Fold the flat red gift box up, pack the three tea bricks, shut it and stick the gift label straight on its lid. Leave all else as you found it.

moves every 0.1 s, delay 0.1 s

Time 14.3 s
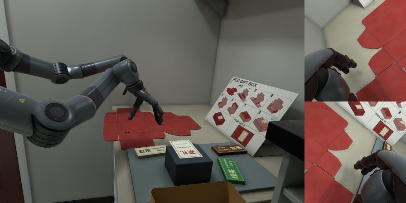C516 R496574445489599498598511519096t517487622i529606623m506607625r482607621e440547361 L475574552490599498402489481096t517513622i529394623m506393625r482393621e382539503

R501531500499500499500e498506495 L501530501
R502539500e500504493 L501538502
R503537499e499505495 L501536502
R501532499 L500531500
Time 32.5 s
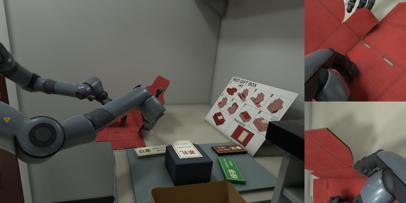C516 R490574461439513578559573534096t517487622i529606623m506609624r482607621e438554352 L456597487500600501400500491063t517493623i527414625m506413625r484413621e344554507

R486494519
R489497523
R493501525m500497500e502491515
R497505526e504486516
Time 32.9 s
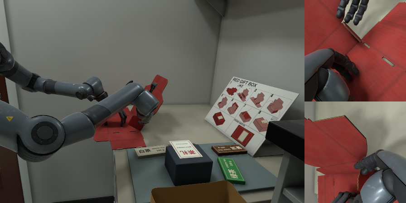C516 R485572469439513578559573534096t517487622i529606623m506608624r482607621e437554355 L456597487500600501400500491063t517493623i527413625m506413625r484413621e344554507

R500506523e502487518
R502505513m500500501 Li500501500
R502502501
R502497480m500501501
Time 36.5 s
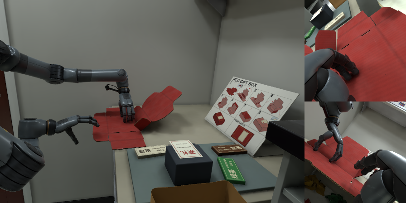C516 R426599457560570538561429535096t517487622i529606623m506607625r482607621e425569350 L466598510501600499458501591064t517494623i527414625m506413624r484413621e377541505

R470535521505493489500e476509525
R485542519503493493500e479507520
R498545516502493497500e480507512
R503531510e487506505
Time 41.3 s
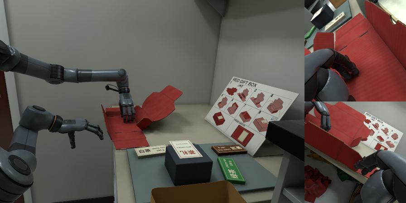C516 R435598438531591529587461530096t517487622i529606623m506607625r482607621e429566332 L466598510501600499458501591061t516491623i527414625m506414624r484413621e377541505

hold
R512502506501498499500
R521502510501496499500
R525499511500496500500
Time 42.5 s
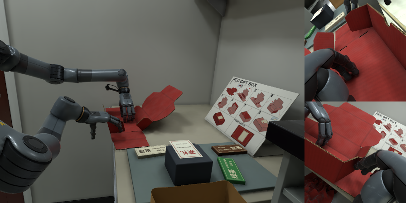C516 R453594453520593531587468538096t517487622i529605624m506607625r482607621e436558338 L466598510501600499458501591061t516491623i527414625m506414624r484413621e377541505

R495500527498498504500
R490502524498498504500
R487503521498499503500
R491503513499499502500e499498513
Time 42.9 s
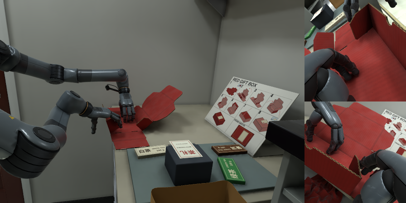C516 R450593463514594530588474541096t517487622i529607623m506607625r482607621e436558348 L466598510501600499458501591061t516491623i527414625m506414624r484413621e377541505

R499500505
R515490496
R525481491i500499500
R520485494
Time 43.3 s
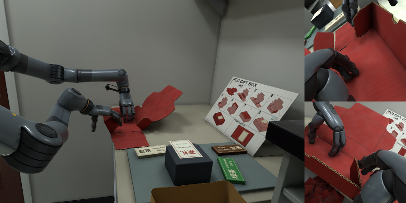C516 R452590463513595529588475541096t517487622i529607623m506607625r482607621e436557350 L466598510501600499458501591061t516491623i527414625m506414624r484413621e377541505

Ri500499500
R502501502
hold
R499501499i500499501 L498512502i500499500
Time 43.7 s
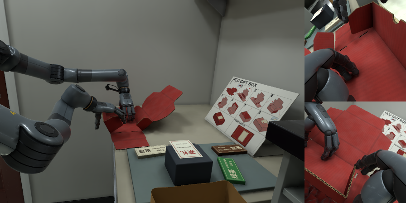C516 R455587462513595529587475542096t517487622i529606623m506607625r482607621e438555348 L466598510501600499458501591061t516491623i527414625m506414624r484413621e377541505

R488495486500501495500 L498503502t501506501i500495501m500495501r500496501
R476491473500502490500e499504483 L497494500t501513500i501487500m500488500r499490500
R470494466500504486500e497506482 L490493489t501517499i502482498m500483500r498482500
R472502463501505483500e494508484 L483494476t500516498m500484500
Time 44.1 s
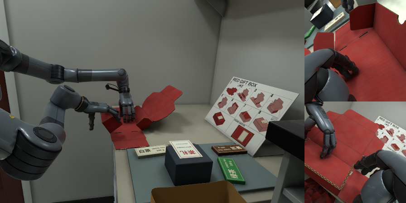C516 R449585455523593529586467540096t517487622i529606624m506607625r482607621e438556344 L466596510500600499458500591078t517500624i528405626m506406625r483406622e376541506

R479518463502508480500i500501500e490513486 L478498470500501500500i501492498r499490499
R486532465503510478500e486516490 L479500471
R489540466504511476500e484518494 L480502472500501500500
R490541468504510476500e482519499 L481502474
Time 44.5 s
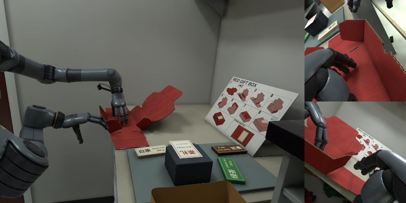C516 R441593439553581527576441529096t517487622i529605624m506607625r482607621e434561337 L456595498500600500459500591096t517513622i529394623m506393625r482393621e364543510

R495543475505508478500 L482501482
R502546483505506480500e473524502 L483500490
R508549492505503482500 L484501494
R511548499504501484500 L485502495
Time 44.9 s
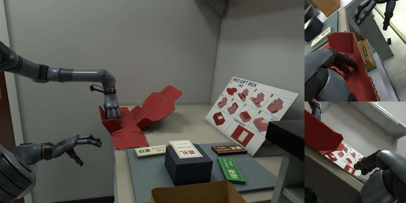C516 R440611430578558524555418517096t517487622i529605624m506607625r482607621e425570338 L448596491500600501459500591096t517513622i529394623m506393625r482393621e354542512

R508530501503500490500 L485501496
R503511500 L486501495
L491500496
L498498500499499500500
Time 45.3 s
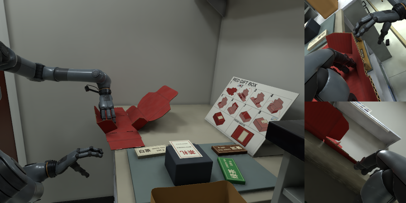C516 R443621430585546526544411514096t517487622i529605624m506607625r482607621e418575343 L442596490500600500459500591096t517513622i529394623m506393625r482393621e348541513

L509485515500493500500
L518471529500486500500
L521464535500482500500
L517466532500480501500e504484505
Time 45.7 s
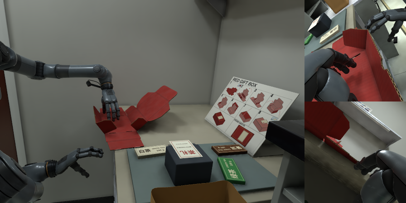C516 R443621430584547526545412514096t517487622i529605624m506607625r482607621e418575343 L447588497500600500447500585096t517513622i529394623m506393625r482393621e348539514

L502475516502477502500e488479506
L487485499503473504500
L478490489503471505500
L476491487503471505500
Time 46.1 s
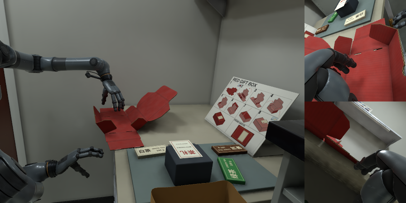C516 R444621430584547526545412514096t517487622i529605624m506607625r482607621e418575343 L447578502495600502420495560096t517513622i529394623m506393625r482393621e344530516

L477491488503471505500
L479493488502471504500
L484498487501471503500
L489504486501471503500
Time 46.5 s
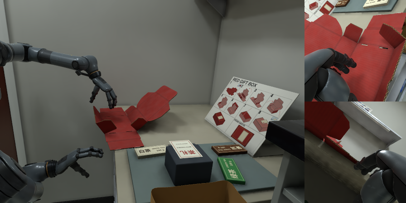C516 R443621430584547526545412514096t517487622i529605624m506607625r482607621e418575343 L437575498488599502403488521096t517513622i529394623m506393625r482393621e331516517

L496511486501471502500
L501516487500471500500
L504522490500477500500
L504526493500485500500
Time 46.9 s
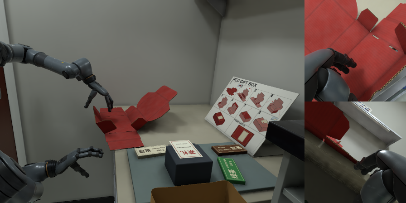C516 R443621430584547526545412514096t517487622i529605624m506607625r482607621e418575343 L435580492487599497403486480096t517513622i529394623m506393625r482393621e331518516

L504530496500493500500
L503531499
L502526501
L501519501
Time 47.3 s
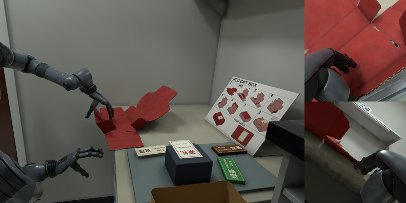C516 R443621430584547526545412514096t517487622i529605624m506607625r482607621e418575343 L437593491486599496406486470096t517513622i529394623m506393625r482393621e334532515

L501515500
L500514499
L499514499
Lm500497500
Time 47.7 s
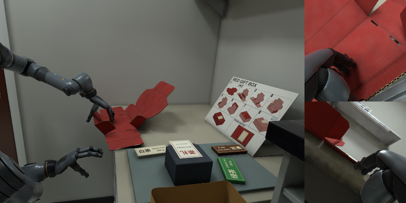C516 R443620429584547526544412514096t517487622i529605624m506607625r482607621e418574343 L437596491489599497405489470096t517513622i529394623m506395624r482393621e334534514

Lm500496500
hold
hold
hold
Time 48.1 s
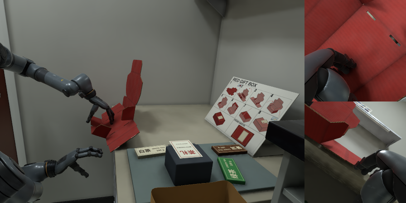C516 R443621430584547526544412514096t517487622i529605624m506607625r482607621e418575343 L437597491490599497405490470096t517513622i529394623m506394625r482393621e333535514

R502501500
R503500500 L500509500m500496500
hold
R502501500
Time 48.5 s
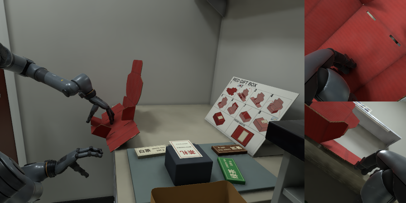C516 R443620429584547526544412514096t517487622i529605624m506607625r482607621e418574342 L437597491490599497405490470096t517513622i529395623m506394625r482393621e333535514

hold
L500509500i500501500m500495499
R502501501 Li500502500
Li500503501
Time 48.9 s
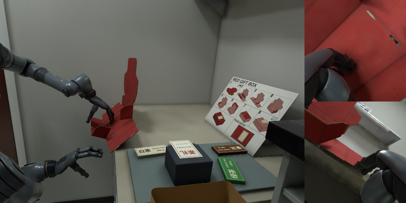C516 R443620429585547526544412514096t517487622i529605624m506607625r482607621e418574342 L437597491491600497405490470096t517513622i529395623m506394625r482393621e333535514

L501508501i500504501
L502506502499502504500i500503501m500495499
L504503504499504503500i500500501m500493499
L505503505499504502500i500497500
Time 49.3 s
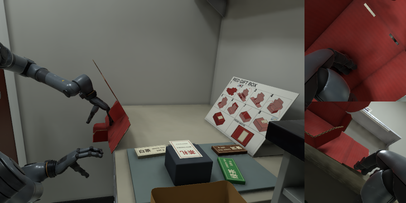C516 R443620429584547526545412514096t517487622i529605624m506607625r482607621e418575342 L437598491488599497405488472096t517513622i529399624m506397625r482393621e334535514

R501501501 L506503506499504502500m500490498
L508503507499504502500i501493498m500488498
L510504508499505502500i501491497m500487497
R503502501 L512504509499505501500i501489496m500485497r500496499
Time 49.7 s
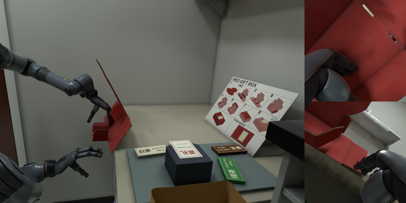C516 R443620429585546526544411514096t517487622i529605624m506607625r482607621e418574342 L438597492487599498403487478095t517513622i528402626m506400626r482398622e335534514

L514504510499506501500i501487495m500482496r499493499
L516505511499506501500i502484494m500480495r499491498
L516505511500504501500i502482493m500477494r499489497
L505504503500500501500t500498501m500476494r499488497 B500500500
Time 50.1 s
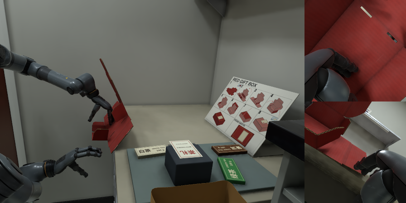C516 R442620429585546527544411514096t517487622i529605624m506607625r482607621e418574342 L438597494487599498402487485092t517513622i528405627m506404627r483403623e335533515

L505504502i502479492m500474493r499486496
Li502480492m500476493r499487496
Li502480492m500476493r499488496
Lr499488496
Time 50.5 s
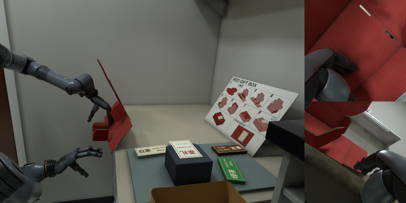C516 R442620429585546527544411514096t517487622i529605624m506607625r482607621e418574343 L437597493487599498402487484096t517511623i529399625m506398625r482397622e334532515

Li502482492m500478493
L511503504i502482492m500478493
L509502504i502481491m500477493
hold
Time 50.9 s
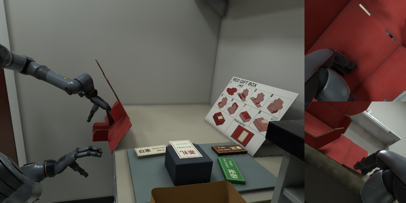C516 R442620429585546527544411514096t517487622i529605624m506607625r482607621e418574343 L436597493487599498402487484096t517511623i529396624m506395624r482394621e334532515

L509501503
L509501504
L509501504r499493498
L508500503m500481494r499494498
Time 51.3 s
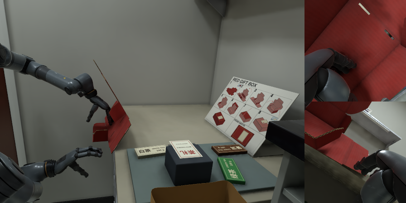C516 R443620429585546527544411514096t517487622i529605624m506607625r482607621e418574342 L436598493487599498402487484096t517511623i529394624m506394624r482393620e333532515

L508500503i502485492r499495498
L508500503i501486493
Li501487493m500483495r500497499
L509499503i501488494m500484495r500498499
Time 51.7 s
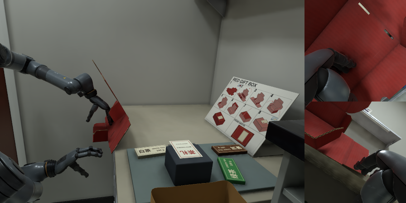C516 R443620429585546526544411514096t517487622i529605624m506607625r482607621e418574342 L436598493486599498402486484096t517511623i529393623m506392624r482391620e333531515

L510498503
L511498503i501489494m500485495r500499500
L511497504m500485496r500500501
L512496504i501489495m500485496
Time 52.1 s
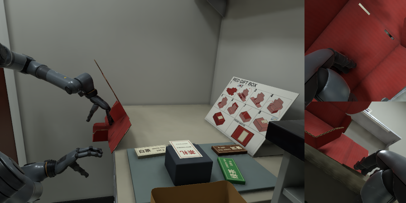C516 R443620429585546526544411514096t517487622i529605624m506607625r482607621e418574342 L436597493486599498402486484096t517511623i529394624m506394624r482393620e334531515

L512496504m500485496r500499500
L511498504m500485496r500500499
L510501503r500501500
L508504502i500504502m500489498r500502500
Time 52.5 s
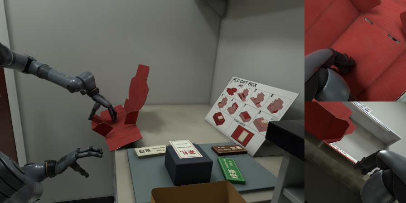C516 R443620429584547526544412514096t517487622i529605624m506607625r482607621e418574342 L440595494487599499402487484096t517515621i530385619m506391623r482393620e335531515

L507505502t500492503i499511505m500501501r501506501
Li499512505m500504502
Lm500504501
L502506502t500490503
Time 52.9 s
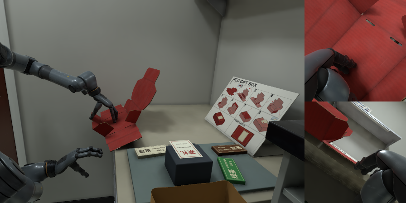C516 R443621429584547526545412514096t517487622i529605624m506607625r482607621e418574342 L441595494488599499402488484096t517510623i529396624m506396624r483399621e336533515

Lt500492502i500504501m500501500r500496500
R500500501 Lt500493502i500504501m500501501
Lt500497501i500502501
L499504501498499503500t500501500i500499500m500500501
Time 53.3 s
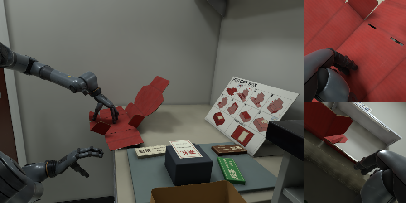C516 R443621429584547526545412514096t517487622i529605624m506607625r482607621e418574342 L442595494488599499402488485089t517504625i528400625m506397624r482396621e337533515

L501504502496499508500t500503499i500498499
L502504503495500514500t500504499i500498499
L504504503494500517500t500504499m500499500
L504505503493500518500
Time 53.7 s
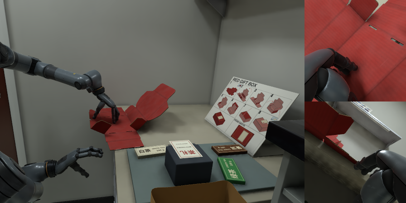C516 R443620429584547526545412514096t517487622i529605624m506607625r482607621e418574343 L443594494477597495404476485091t517507624i528402626m506397624r482395621e341533515

L504505504493499519500i501495499
L502505503493500518500t500501499
L499507502495500512500t500502499i501495498
R501501501 Lm500494501
